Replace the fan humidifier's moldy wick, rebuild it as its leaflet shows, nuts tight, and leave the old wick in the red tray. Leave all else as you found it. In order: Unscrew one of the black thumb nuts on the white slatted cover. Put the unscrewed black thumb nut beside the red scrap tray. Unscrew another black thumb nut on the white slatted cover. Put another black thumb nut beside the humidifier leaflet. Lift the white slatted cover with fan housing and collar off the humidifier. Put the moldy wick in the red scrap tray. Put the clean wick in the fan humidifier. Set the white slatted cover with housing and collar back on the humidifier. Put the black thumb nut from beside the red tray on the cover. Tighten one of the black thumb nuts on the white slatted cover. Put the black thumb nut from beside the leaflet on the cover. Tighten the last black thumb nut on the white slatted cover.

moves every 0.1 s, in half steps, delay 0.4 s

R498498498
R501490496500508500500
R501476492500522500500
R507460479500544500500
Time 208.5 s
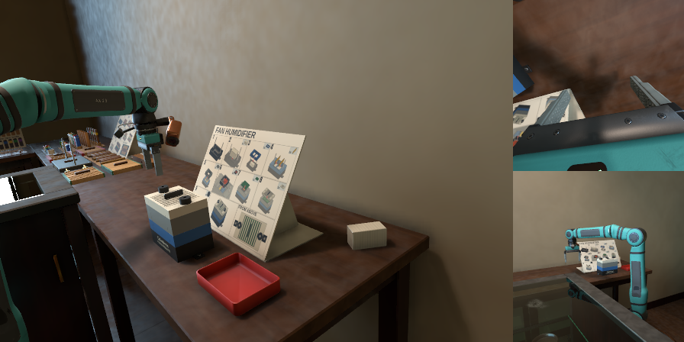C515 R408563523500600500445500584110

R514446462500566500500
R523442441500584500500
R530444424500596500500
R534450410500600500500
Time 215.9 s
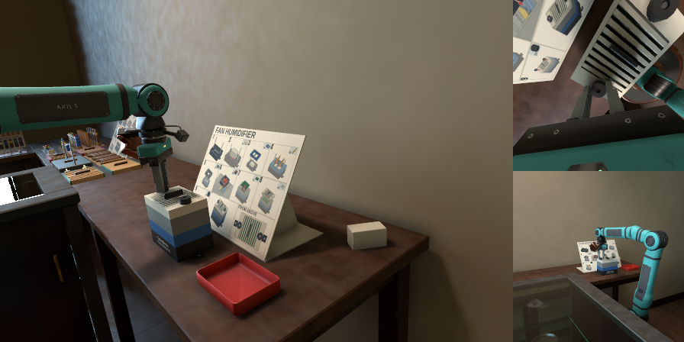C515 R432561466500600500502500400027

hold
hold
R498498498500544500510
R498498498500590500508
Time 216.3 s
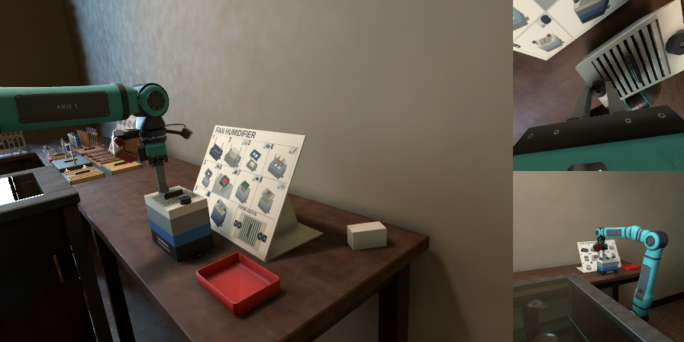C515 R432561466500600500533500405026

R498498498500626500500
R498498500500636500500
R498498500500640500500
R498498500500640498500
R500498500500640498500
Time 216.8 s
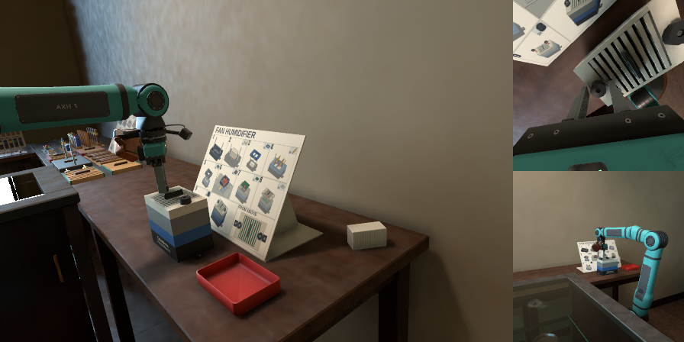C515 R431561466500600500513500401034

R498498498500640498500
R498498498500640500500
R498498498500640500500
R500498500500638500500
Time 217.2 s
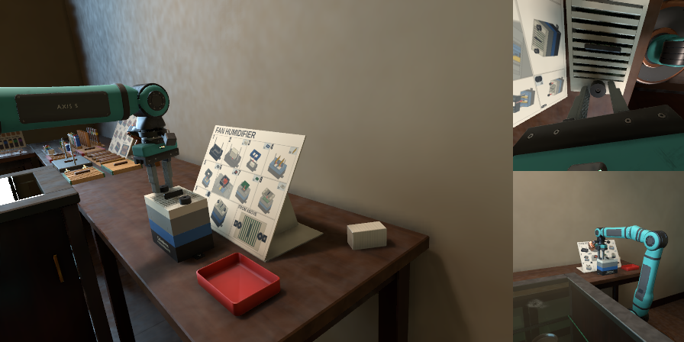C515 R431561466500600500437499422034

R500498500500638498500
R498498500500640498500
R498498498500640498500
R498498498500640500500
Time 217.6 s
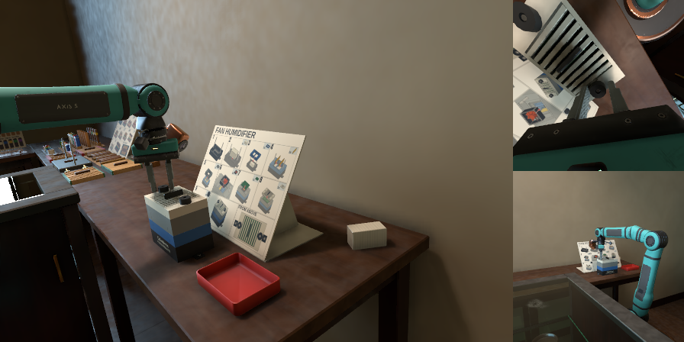C515 R431561466500600500402499482034

R498498498500640500500
R498498500500640500500
R498498500500640500500
R498498500500638500500
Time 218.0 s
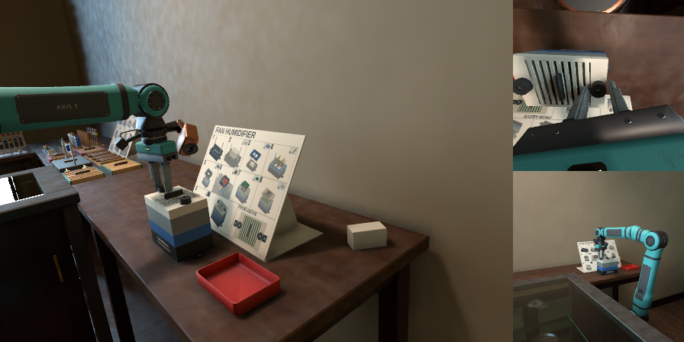C515 R432561466500600500426500568034

R498498498498638500500
R498498498498638500500
R500498498500640500500
R500498500500640500500
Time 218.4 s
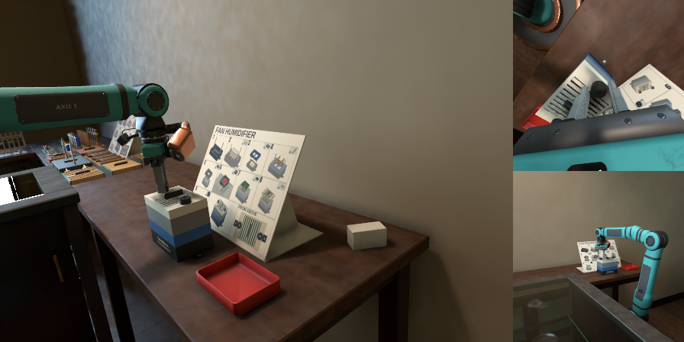C515 R432561466500600501499499600034

R498498500500640502500
R498498500500640502500
R498498500500632500500
R498498498500594500500
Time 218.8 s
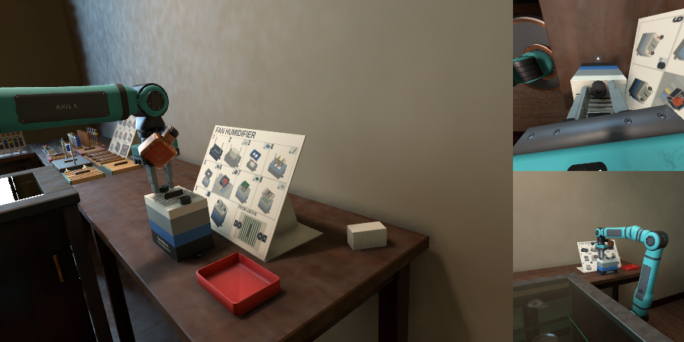C515 R432561466500600500572500570034

R498498498500550500465
R498498498500518500500
R498498500500498500500
R498498500500456500500
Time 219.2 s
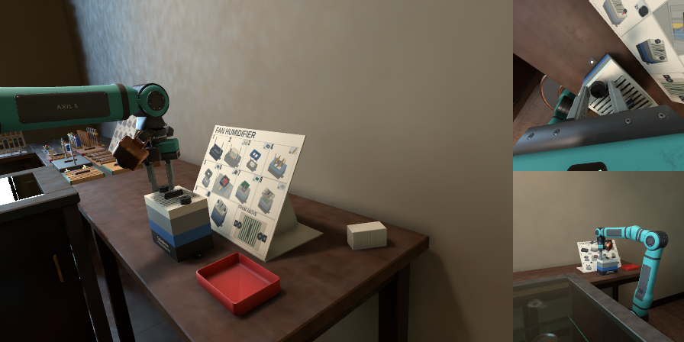C515 R432561466500600500600500505034

R498498500500412500500
R498498500500378500500
R498498500500364500500
R498498500500360500500
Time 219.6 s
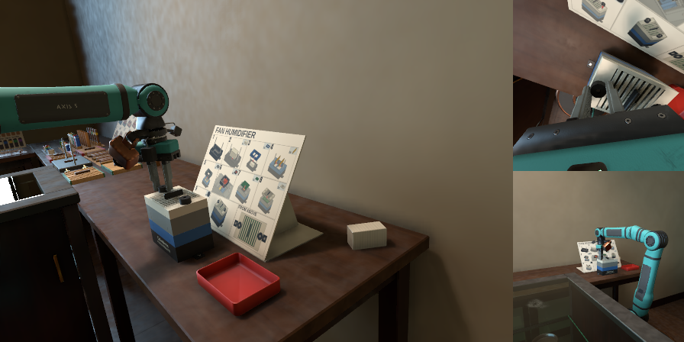C515 R432561466500600500597500474027

R498498500500360500500
R498498500500360500500
R498498500500360500500
R498498500500360500500
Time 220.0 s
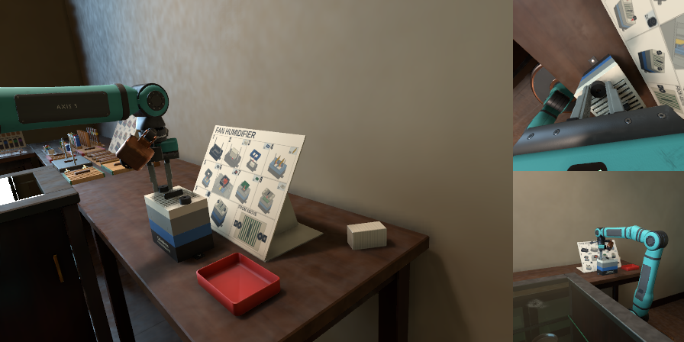C515 R432561466500600500595500532027

R498498500500360500500
R498498500500360500500
R498498500500360500500
R498498500500360500500
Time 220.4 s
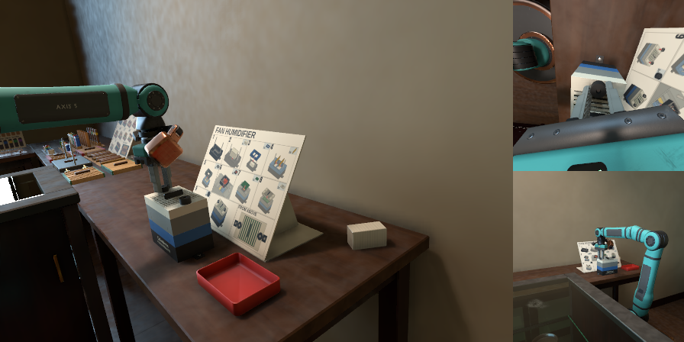C515 R432561466500600500541500591027

R498498500500360500500
R498498500500360500500
R498498500500360500500
R498498500500360500500
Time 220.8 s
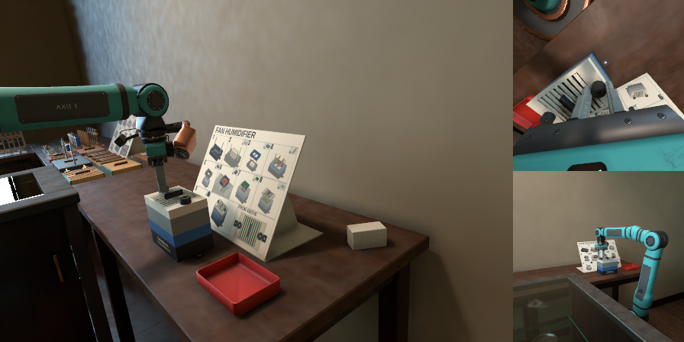C515 R432561466500600500461500592027

R498498500500360500500
R498498500500360500500
R498498500500360500500
R498498500500360500500
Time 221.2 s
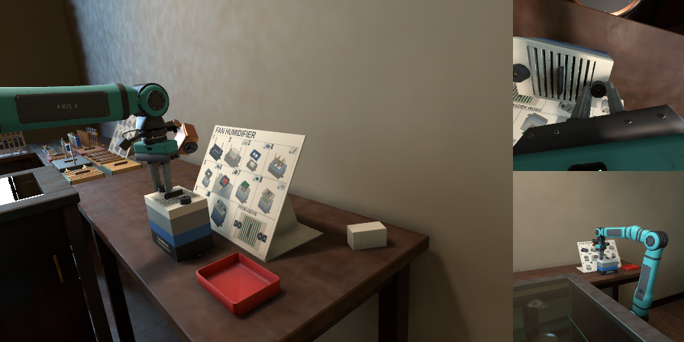C515 R432561466500600500406500535027

R498498500500360500500
R498498500500360500500
R498498500502360500500
R498498500502360500500
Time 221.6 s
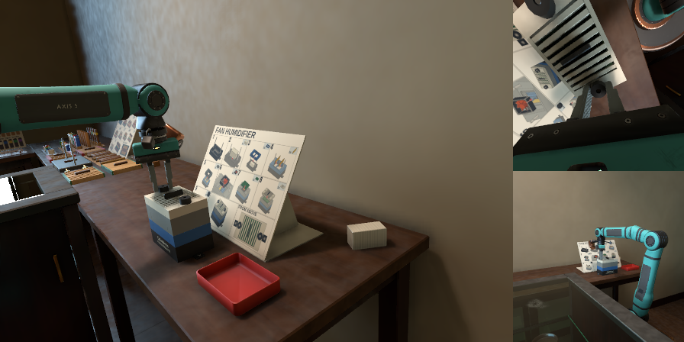C515 R432561466500600500411500455027

R498498500502368500500
R498498500502406500500
hold
hold
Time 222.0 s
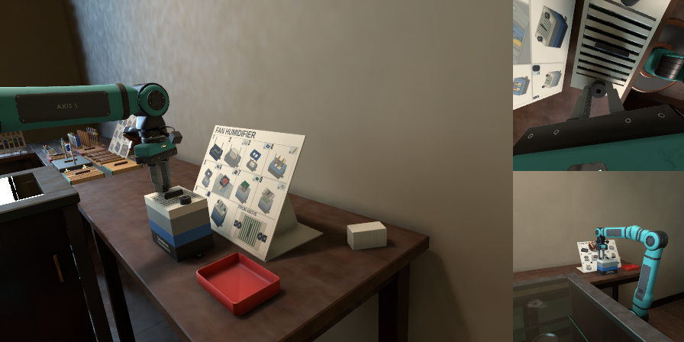C515 R432561466500600500462500407027

R498498500502496500500
hold
hold
hold
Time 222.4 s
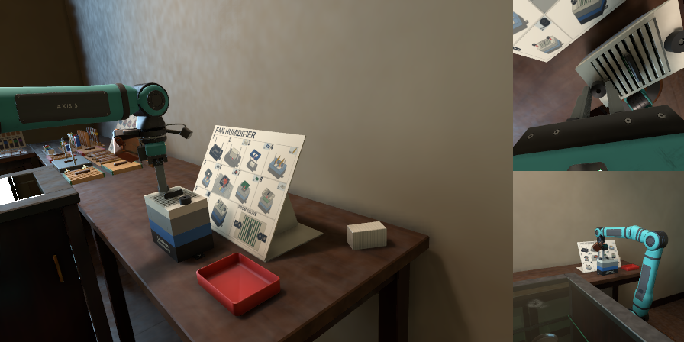C515 R432561466500600500531500405027

R498498500502546500510
R498498500502590500508
R498498500502626500500
R498498498500636500500
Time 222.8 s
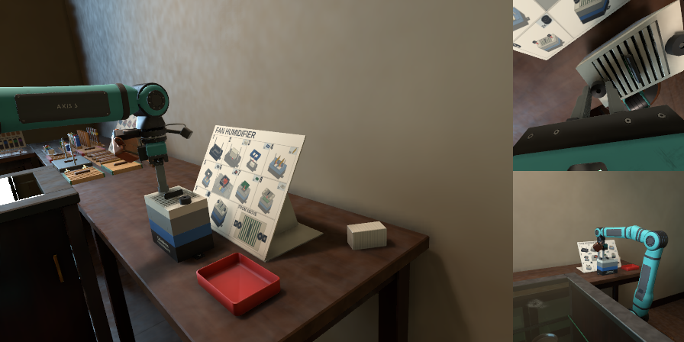C515 R432561466500600500533500406027

R498498498500640500500
R498498498500640500500
R498498498500640500500
R498498498500640500500
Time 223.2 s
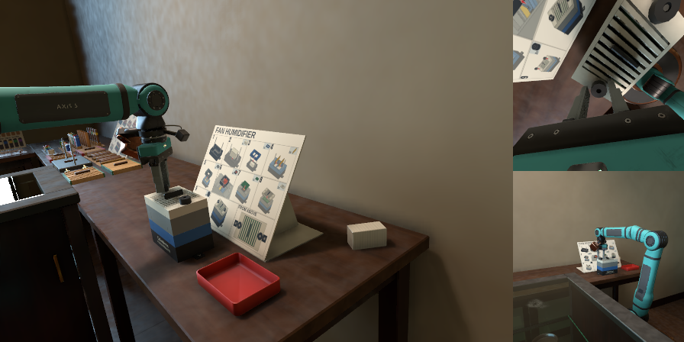C515 R432561466500600500494500400035

R500498500500640498500
R500498500500640498500
R498498500500640498500
R498498498500640500500
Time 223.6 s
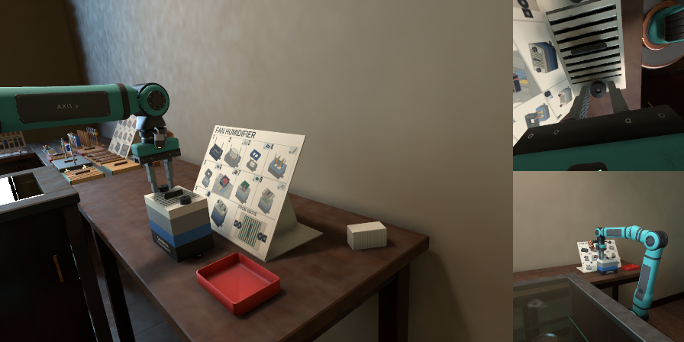C515 R432561466499600500417499445035

R498496498500638500500
R498498498500638500500
R498498500500638500500
R498498500500640500500
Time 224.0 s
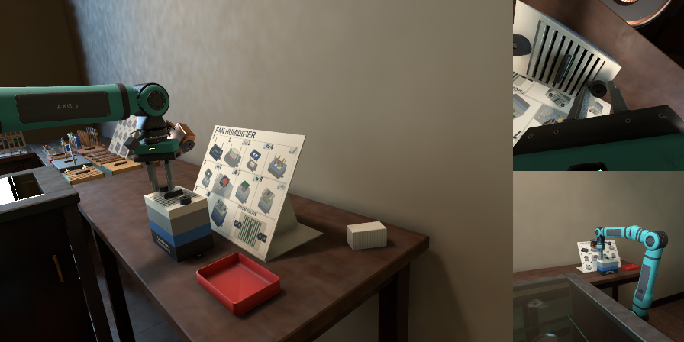C515 R432561466500600500401500513035

R498498500498640500500
R498498498498640500500
R498498498498640500500
R498498498500640500500
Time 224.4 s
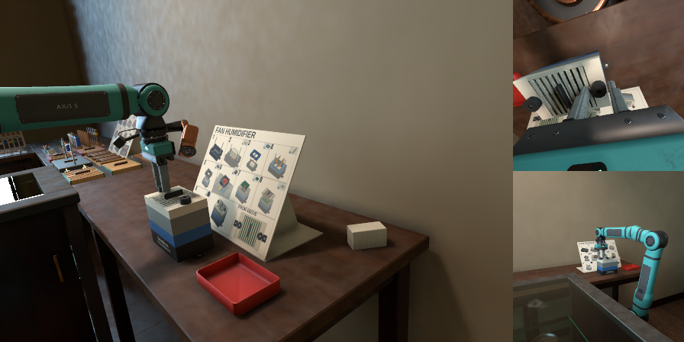C515 R432561466499600501450499586035

R498498500500640500500
R498498500500640500500
R498498500500638500500
R498498498500638500500
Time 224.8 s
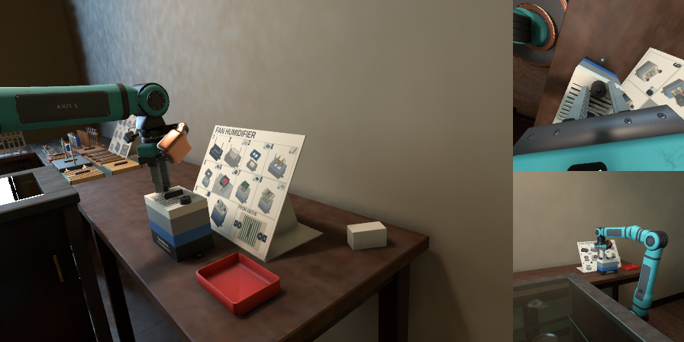C515 R432561466500600500529500596035

R498498498500640500500
R498498498500632502500
R500498500500594502500
R500498500500550502465
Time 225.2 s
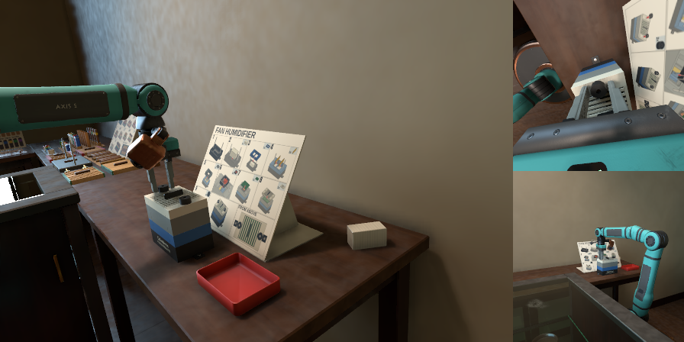C515 R432561466500600501590499545035

R498498500500518500500
R498498498500498500500
R498498498500456500500
R498498498500412500500
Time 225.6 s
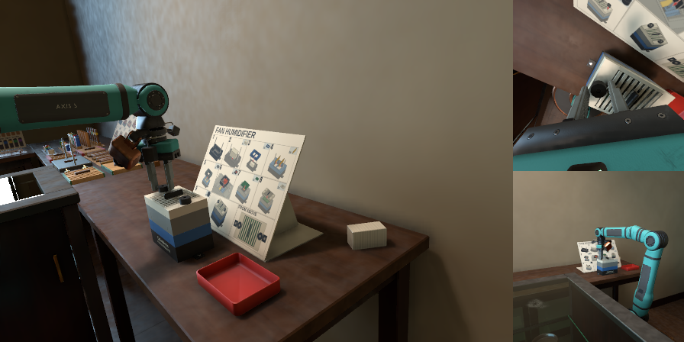C515 R432561466500600500597500478035

R498498498500378500500
R498498498500364500500
R498498498500360500500
R498498498500360500500
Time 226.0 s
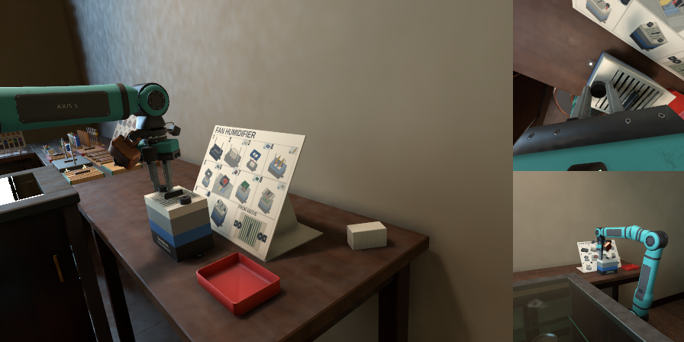C515 R432561466500600500599500486027

R498498498500360500500
R500498498500360500500
R500498498500360500500
R500498498500360500500
